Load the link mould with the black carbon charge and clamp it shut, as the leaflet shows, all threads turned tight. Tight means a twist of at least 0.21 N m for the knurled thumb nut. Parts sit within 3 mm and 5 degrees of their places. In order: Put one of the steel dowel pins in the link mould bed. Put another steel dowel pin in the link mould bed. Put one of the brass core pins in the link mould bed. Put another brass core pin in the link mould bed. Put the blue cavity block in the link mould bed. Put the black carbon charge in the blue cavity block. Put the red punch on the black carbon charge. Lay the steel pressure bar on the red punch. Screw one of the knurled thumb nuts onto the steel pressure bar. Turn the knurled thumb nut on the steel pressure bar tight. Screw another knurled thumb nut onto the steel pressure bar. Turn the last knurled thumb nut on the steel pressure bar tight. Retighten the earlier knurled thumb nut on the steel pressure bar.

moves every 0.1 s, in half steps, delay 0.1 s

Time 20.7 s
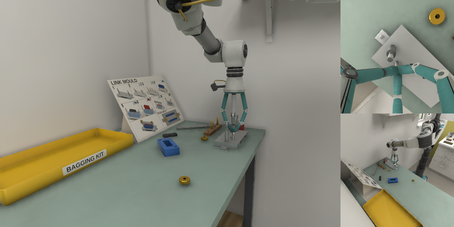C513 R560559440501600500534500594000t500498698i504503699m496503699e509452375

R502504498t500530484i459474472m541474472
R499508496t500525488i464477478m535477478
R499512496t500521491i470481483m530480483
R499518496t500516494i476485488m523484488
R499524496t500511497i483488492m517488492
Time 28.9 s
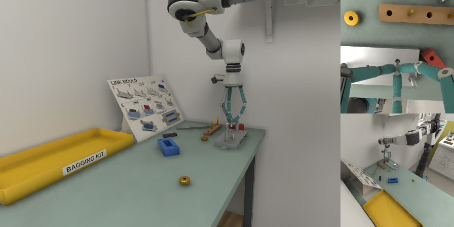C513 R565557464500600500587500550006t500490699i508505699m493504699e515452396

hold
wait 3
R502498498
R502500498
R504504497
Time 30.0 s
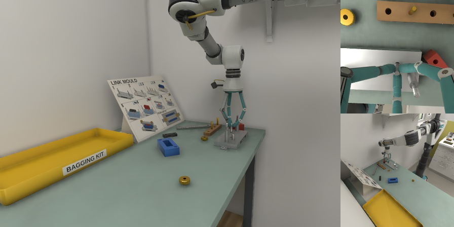C513 R566561464500600500587500550006t500490699i508505699m493504699e516453398

R502506498
R504508497
hold
R502506500
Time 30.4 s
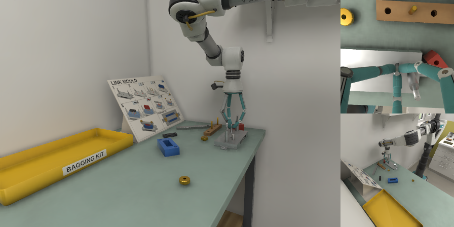C513 R566562464500600500587500550005t500490699i508504699m493504699e516453398

hold
hold
hold
R502500498t500503499i496497499m504497499
Rt500499500i499500500m500500501
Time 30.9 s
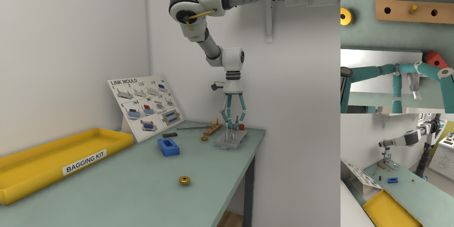C513 R566563464500600500587500550007t500489699i509505699m492505699e516453399

R502498498i501500500m499501500
Rt500498500i501501500m499501500
Rt500498500i502501500m498501499
R502494500t500498500
R502474500t500499500
R502458500t500499500i502501500m498501500
R502460498t500499500m497501500
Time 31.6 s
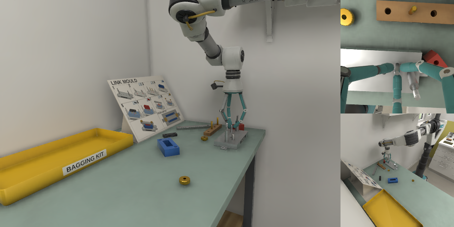C513 R565561464500600500587500550012t500487699i511506699m490506699e516453398

Rt500498501m498501501
hold
Ri501501500
hold
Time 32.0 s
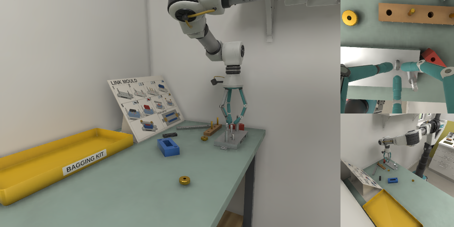C513 R565557464500600500587500550017t500485700i512507699m487507699e515452397

Rm499500500
hold
R504498499
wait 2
R502498500t500506500i496498500m505498500
hold
Rt500506500m505498500
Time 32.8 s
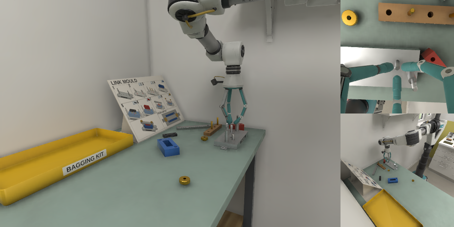C513 R565557464500600500587500550013t500488700i512507699m489506700e515452397

R502498500t500506500i496498500m504497500
Rt500506500i496498500m504497500
R502500500t500505500i496498500m504497500
R502504500i496498501m505497500
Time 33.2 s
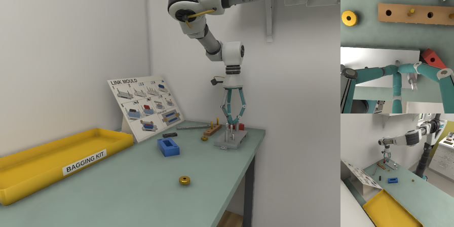C513 R565557464500600500587500550001t500495700i507504699m494504700e515452397

R502506500i496497500
R504508499t500504498i498498499m503498498
R504508499t500507498i495496497m507496497
Rt500514494i485491492m517491492
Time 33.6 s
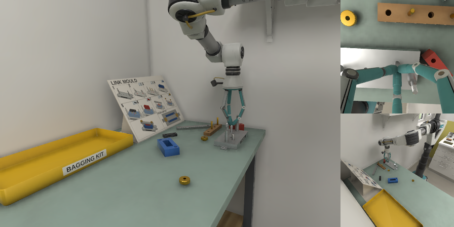C513 R565559464500600500587500550000t500495700i506504700m495503700e516452397

R502504500t500531485i464479479m537478478
Rt500545473i448469460m554468459
Ri449470462m552468460
Rt500538479i455472468m547471467
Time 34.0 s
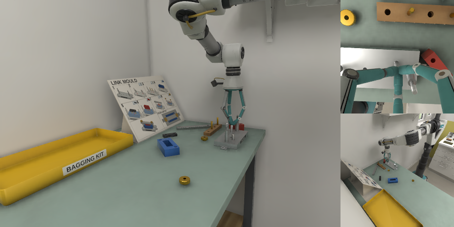C513 R566559464500600500587500550000t500499698i504504699m497505699e516452398

R500504498t500532484i460475474m541473473
R499506496t500527487i466478479m535476478
R497512496t500522491i472481484m529480483
R497518496t500517494i478485489m523483488
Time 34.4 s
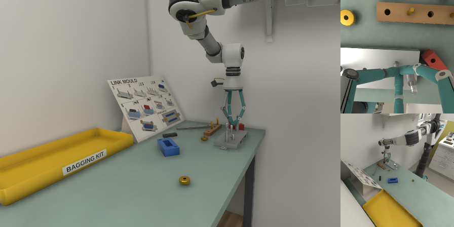C513 R566559464500600500587500550000t500500697i504505699m497505700e516453398

R497522496500500502500t500513495i481487491m520485490
R500520498t500515494i480486490m521484489
Rt500516494i478485489m523484488
Rt500513496i484489492m517487491
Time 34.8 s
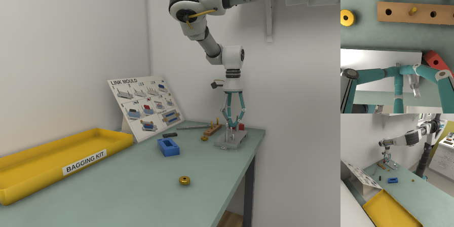C513 R565561464500600500587500550000t500499698i505505699m496505700e516453398

Rt500507499i491493496m510491496
hold
Rt500506498i490492496m511491495
R500512500t500507498i489491495m513489494
R500514500t500509497i487490494m514489493
R500516500m515488493
R500520500t500505499i491492496m510491495
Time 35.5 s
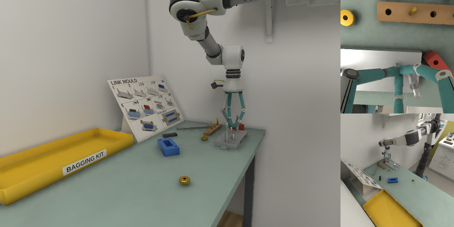C513 R565561464500600500587500550000t500499698i505506700m496506700e516453398

Rt500506499
hold
hold
R500506500t500504499i493493496m508492495
R498492500t500494501i500497498m500496497
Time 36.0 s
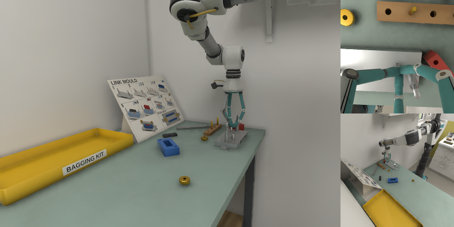C513 R565561464500600501587500550000t500500697i505506700m496506700e516453399

R496474503502500502500t500484502i509502500m491502499
R491458506509502505500t500482501i511505500m488504500
R477452520520508509500
R457460534531514515500t500495500i505503500
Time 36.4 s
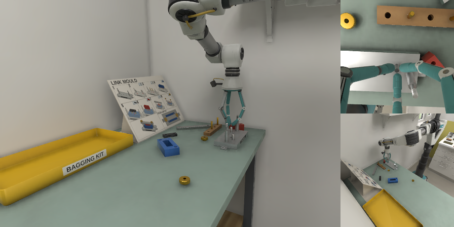C513 R564557465498600503587500549020t500483699i514508699m486508699e515452395

R443474547536518520500m498501500
R440484549536518522500
R449492546529514517500
R462496537521508513500
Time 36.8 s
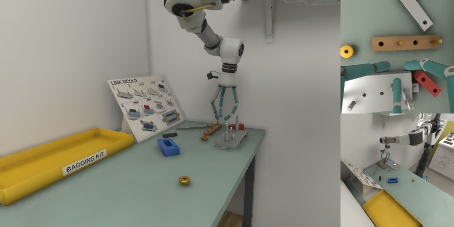C513 R555553473490597521591501541027t500480699i517510699m483510700e513450390

R480498522
R492498510
hold
hold
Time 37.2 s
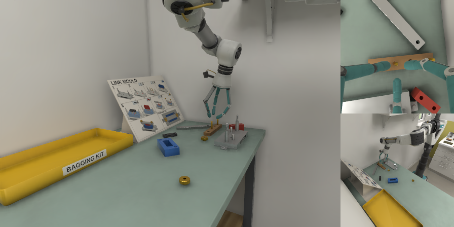C513 R549553479486594530592502538027t500480699i517510699m483510700e512449388

hold
R499506506489500496500
R496516513478500490500
R492528522462500482500
R492534524453500478500
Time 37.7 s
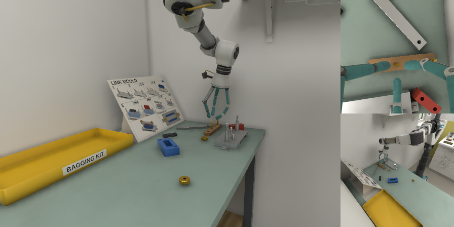C513 R548554479488596525592502538027t500480699i517510699m483510700e513450391

R495536519460502481500
R498532513476502488500
R501520504489500494500
R502508500
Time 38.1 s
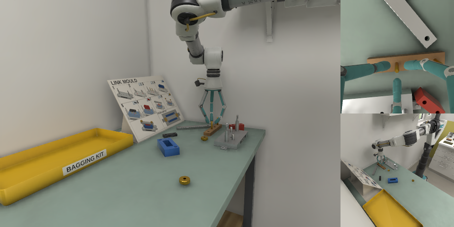C513 R547561481499600502593500537027t500480699i517510699m483510700e518454402

R504500497500500500500
hold
hold
R502498498500502500500t500502500i498499500m503499500
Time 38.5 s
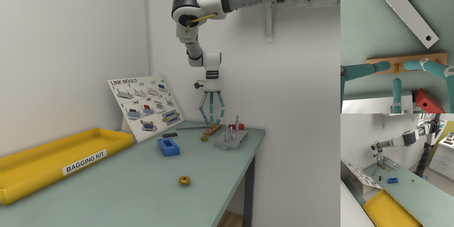C513 R548562481500600500593500537027t500480699i517510699m483510700e518454403

R500498498t500508500i493496500m508496500
Rt500501499i498499499m502499499
Rt500506498i492496497m507495497
Rt500503500i497498500m503498500
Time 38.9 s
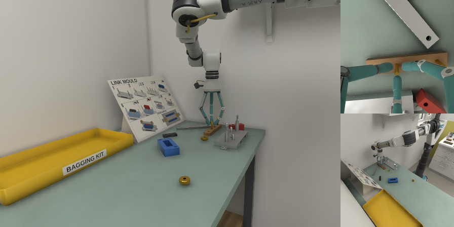C513 R547562481500600500593500536016t500485699i513507699m488507699e518454403

Rt500502501i498499501m502499501
Rt500501502i499499502m501500502
Rt500499500i501500500m500500501
Rt500505499i494497498m506496498
Rt500503500i498499500m501499500
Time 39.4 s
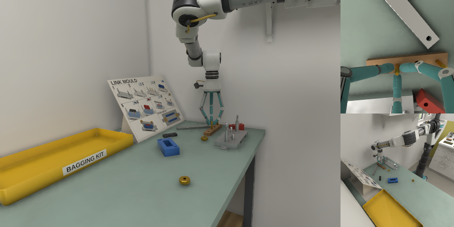C513 R547562481500600500593500536010t500488700i510505699m491506700e518454403

Rt500503499i496498499m504497498
Rt500505498i493496497m508496497
Ri493495497
Rt500506498i493495497m508496497
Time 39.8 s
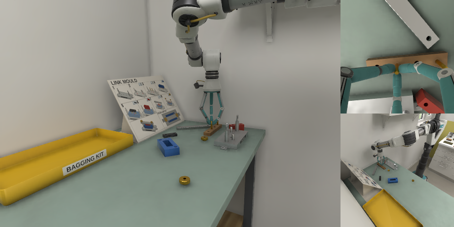C513 R547562481500600500593500536004t500490699i507504698m494504699e518454403

hold
hold
R504478497
R503456495
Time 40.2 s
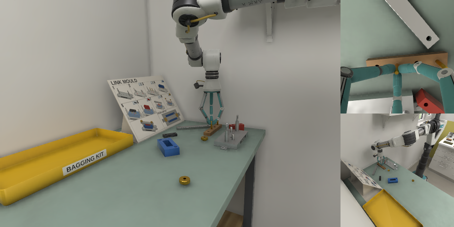C513 R547562481500600500593500536004t500490699i507504698m494504699e518454403

R508426486
R513408469
R524416439
R536444406
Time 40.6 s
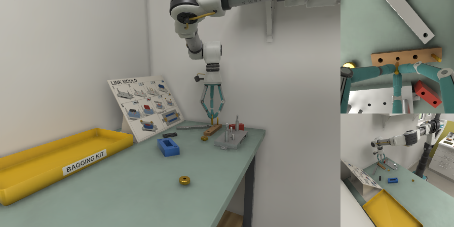C513 R548552479500600501593500537004t500490699i507504698m494504699e516452399

R545484384
R545514378498498500500m506495497
R545536384498498500500
R539546400
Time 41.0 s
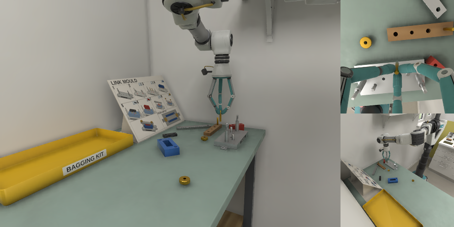C513 R556548459500600501593500537004t500490699i507504698m494504699e511449384

R528548430
R517542460
R508528486
hold
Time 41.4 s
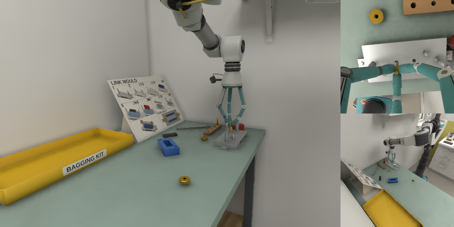C513 R560555448499600501593500537004t500490699i507504698m494503699e510449381

hold
hold
hold
R504502499
R504506499
